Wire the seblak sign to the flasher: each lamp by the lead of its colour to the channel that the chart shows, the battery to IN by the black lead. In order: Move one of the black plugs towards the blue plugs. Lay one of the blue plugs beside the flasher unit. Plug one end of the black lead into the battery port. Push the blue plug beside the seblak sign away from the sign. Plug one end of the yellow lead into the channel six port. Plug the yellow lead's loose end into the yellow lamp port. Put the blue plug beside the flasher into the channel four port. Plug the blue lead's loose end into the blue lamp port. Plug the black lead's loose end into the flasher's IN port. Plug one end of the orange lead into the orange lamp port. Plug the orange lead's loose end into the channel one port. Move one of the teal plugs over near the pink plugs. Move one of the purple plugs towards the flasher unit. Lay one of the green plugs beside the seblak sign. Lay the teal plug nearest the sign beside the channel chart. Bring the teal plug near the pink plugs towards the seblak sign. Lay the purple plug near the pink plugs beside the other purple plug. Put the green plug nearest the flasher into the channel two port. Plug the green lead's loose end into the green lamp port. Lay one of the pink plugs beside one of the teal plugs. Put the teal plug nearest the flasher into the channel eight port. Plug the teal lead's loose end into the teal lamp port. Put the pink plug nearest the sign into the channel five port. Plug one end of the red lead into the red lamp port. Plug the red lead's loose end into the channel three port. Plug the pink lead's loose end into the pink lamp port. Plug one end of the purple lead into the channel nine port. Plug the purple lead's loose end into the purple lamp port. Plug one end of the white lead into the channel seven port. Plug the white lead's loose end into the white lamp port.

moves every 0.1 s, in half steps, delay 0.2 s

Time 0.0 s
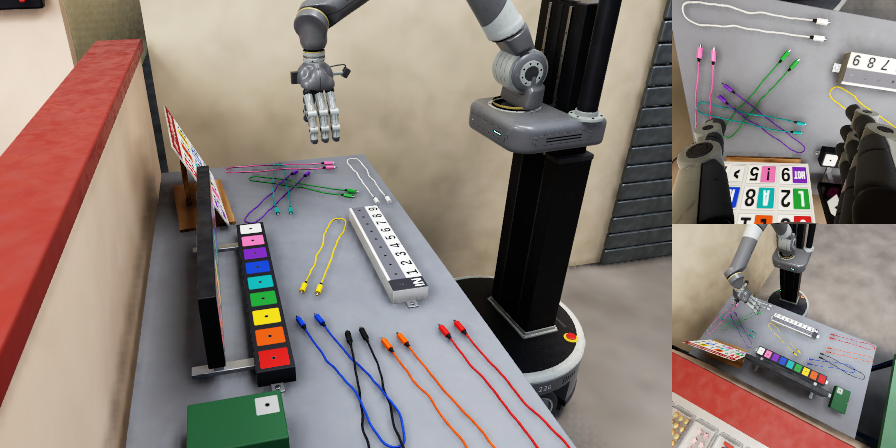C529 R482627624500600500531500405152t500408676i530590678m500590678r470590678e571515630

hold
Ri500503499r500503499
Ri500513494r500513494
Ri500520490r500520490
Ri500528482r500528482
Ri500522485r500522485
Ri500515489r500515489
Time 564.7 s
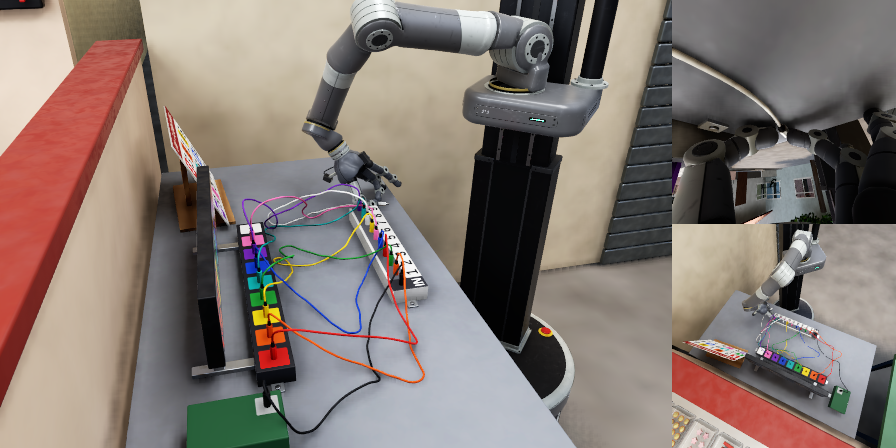C529 R526682611559579486540486591010t500481659i530608668m500514661r470595676e519551568

Rt500507499i500516489m500493499r500529481
Rm500493499
Ri500515490
Rt500501498m500496497
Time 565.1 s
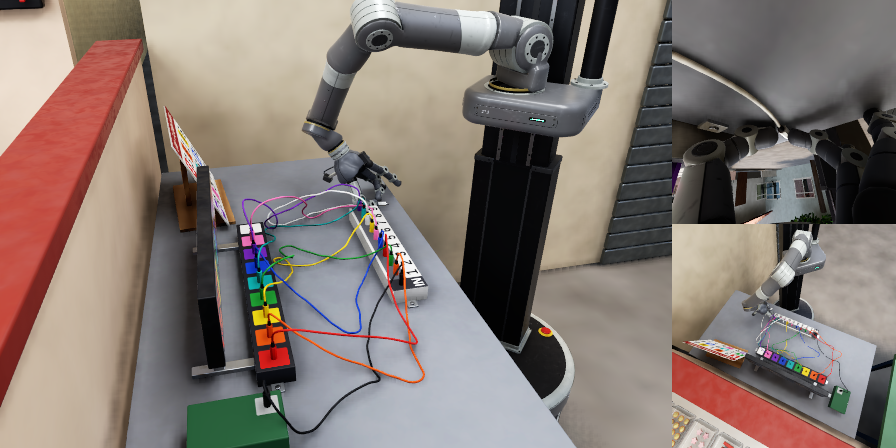C529 R526682611559579486540486591006t500483658i530614665m500512661r470610669e519551569

Rt500509494i500497503m500484490r500499500
Rt500515489i500494505m500474481r500494505
Rt500520486i500491507m500470477r500492506
Ri500492506m500471479r500492506
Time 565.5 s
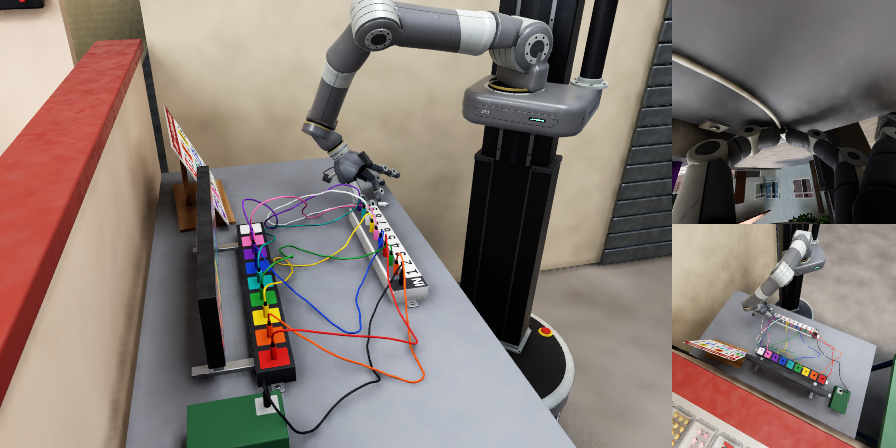C529 R526682611559579485539488591005t500483659i530623659m500511660r470623659e518551569

Rt500519487i500492506m500477485r500492506
Ri500492506r500492505
Rr500492505
Rt500518488i500492505m500477485r500492505
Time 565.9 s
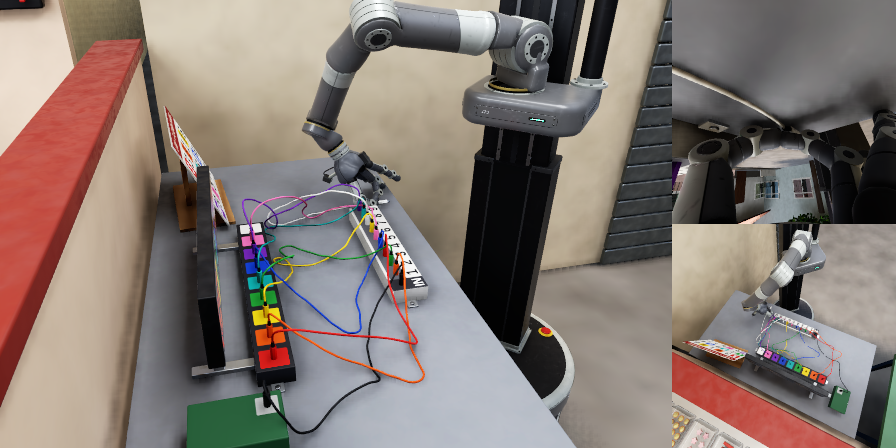C529 R526682611559579485539488591000t500487657i530616664m500504655r470613666e518551569

Ri500492505r500492505
Rt500518488i500492505m500476484r500492505
R500500500500500500500i500492505r500491504
Ri500492505r500493504
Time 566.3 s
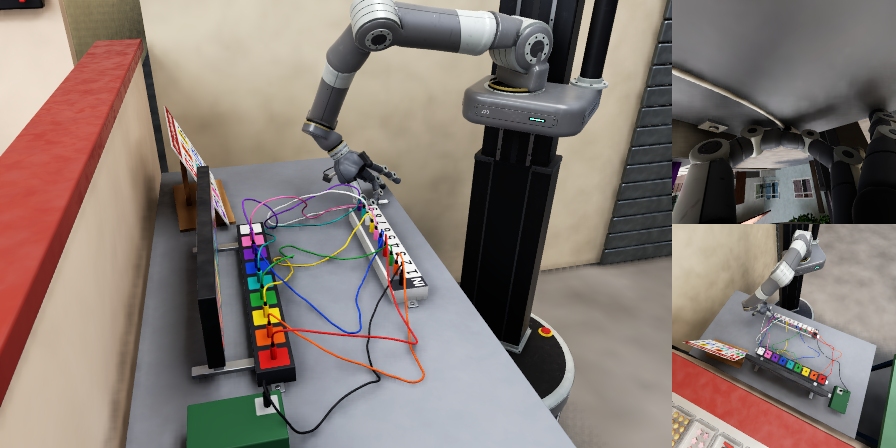C529 R526682611559579486539487591000t500487657i530613666m500504656r470604672e519551569

Ri500492505m500477483r500494503
Rt500517487i500492505m500478483
Rt500516487i500492505
Rt500513490i500492505m500483487r500494502
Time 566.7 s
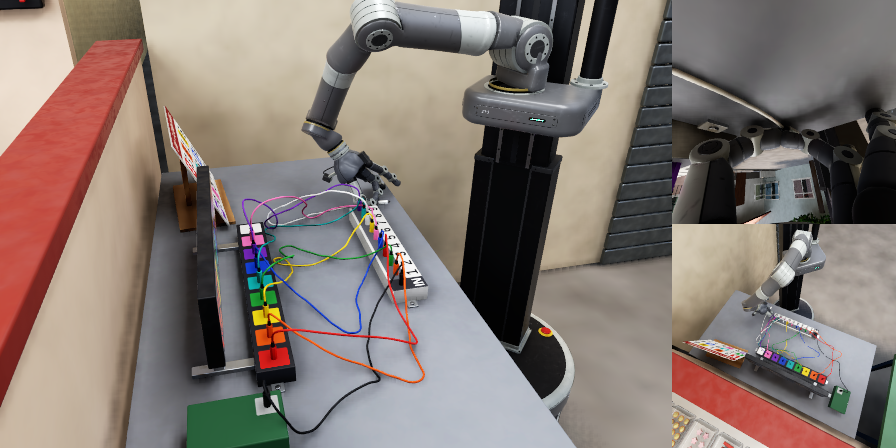C529 R526682612559579487539486591000t500487657i530610668m500504656r470596676e519551568

Rt500509492i500492505m500488491r500491504
Rt500505495i500492505m500494496r500491503
R501500497t500503496i500494503m500496497r500496502
R501494497t500497498i500501499m500505501r500513494
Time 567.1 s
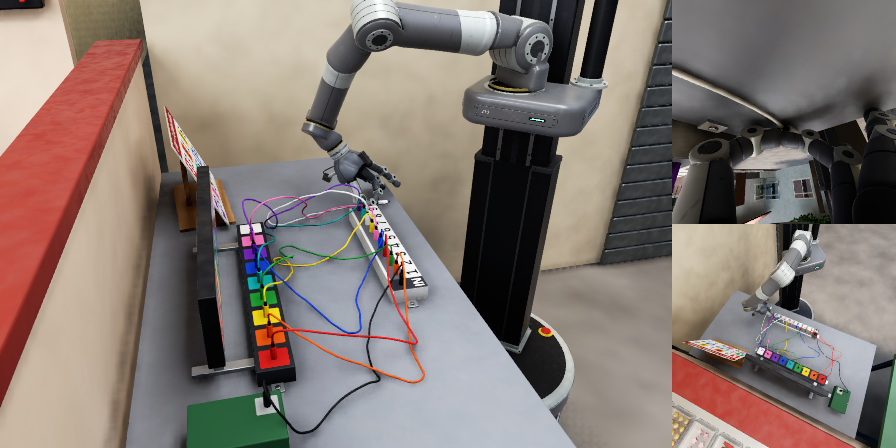C529 R526682612559579487539486591000t500487657i530609669m500504655r470589679e519551568

R502486499496498502500t500490500i500506496m500516504r500525488
R500476500497490503500t500487501i500517488m500521505r500533481
R496470502496482506500t500490502i500515488m500516504
R497468499496472506500t500495502i500511491m500507502r500516487
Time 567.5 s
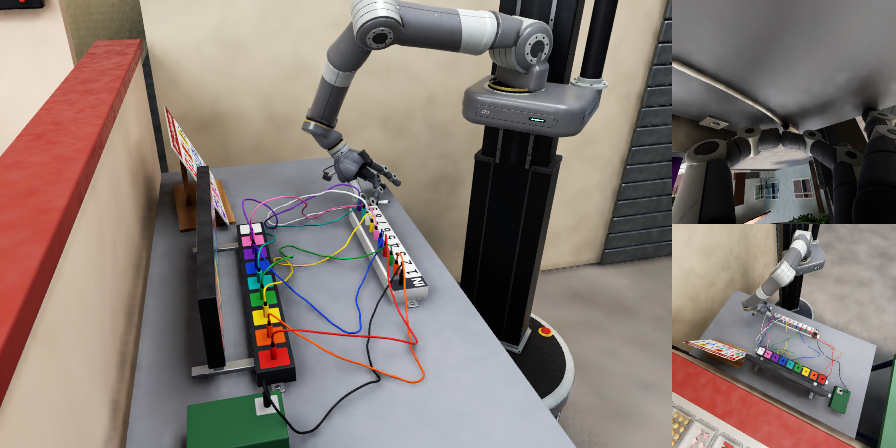C529 R526680612559580487538487592007t500482656i530611668m500512657r470603673e520547567

R497470499497466508500t500500501m500501501
R497474499498466510500m500499500r500504496
R496480500498466510500t500502500i500504496m500498500r500505496
R496488500498464510500t500502500m500498500
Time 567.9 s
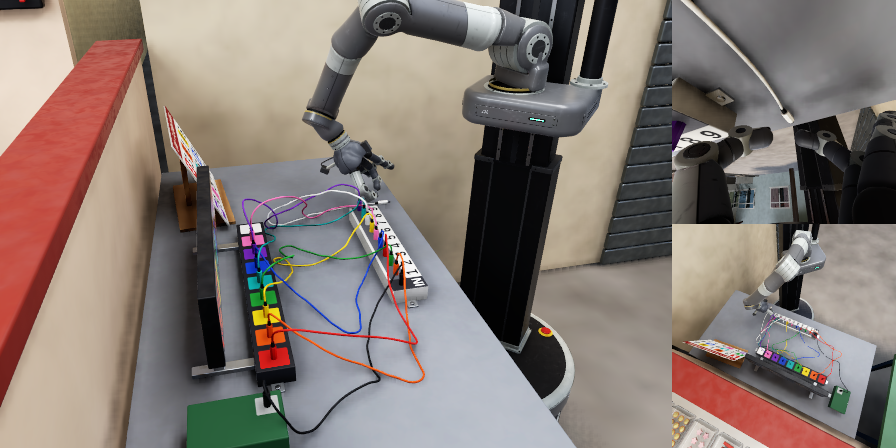C529 R525673612556583498517491598025t500475658i530622660m500523660r470620661e525538562

R497492499497464508500t500502500m500498500
R497496499499466507500i500504496
R498498501500470509500i500503497m500499500
R498500501499474507500t500501500m500499500
